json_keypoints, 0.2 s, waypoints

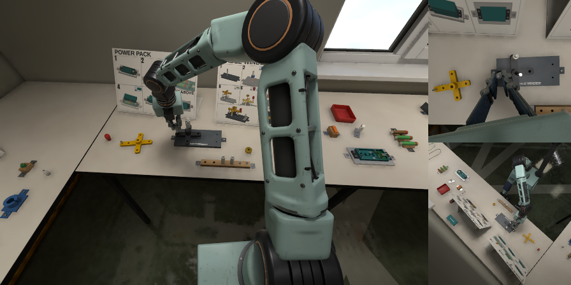R 559 257 893, 30 1 -95, 9 -100 2, 13. Base. Camera -3 130 1427, 65 -4 -76, -6 -100 0
{"arm": {"points": [523.1, 255.7, 1007.1, 557.7, 273.5, 892.4, 560.9, 240.5, 893.0]}, "base": [0.0, 0.0, 0.000]}

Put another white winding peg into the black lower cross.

{"arm": {"points": [523.7, 250.7, 1005.7, 558.4, 265.7, 891.3, 560.3, 245.7, 891.0]}, "base": [0.1, -0.2, 0.000]}
